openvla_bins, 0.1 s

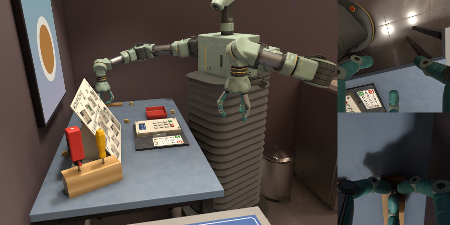R -402 -50 1806, 3 94 35, 44 -33 84, 12, tips 0 -13 133, 13 7 133, -13 7 133. L 256 4 1090, 3 93 35, 41 31 -86, 75, tips 0 45 147, 40 -23 147, -40 -23 147. Base. Camera 1446, -4 -94 -35

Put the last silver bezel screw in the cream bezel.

128 128 128 128 128 128 7 128 130 128 126 127 128 129 127 128 128 128 128 128 128 128 136 128 128 128 128 128 128 128 128 128 128 128 128
